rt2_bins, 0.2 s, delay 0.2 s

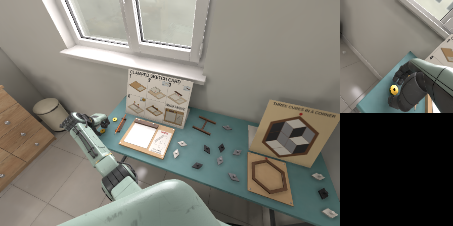R -139 706 776, 0 -1 -100, 49 87 0, 43, tips 19 25 148, 31 87 150, 8 87 150, -13 49 80. Base. Head 68 48. Camera 59 74 1500, 25 62 -74, 93 -37 0

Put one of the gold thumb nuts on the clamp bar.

0 128 128 127 128 128 128 164 128 130 128 128 127 128 128 127 128 128 128 128 128 128 128 128 128
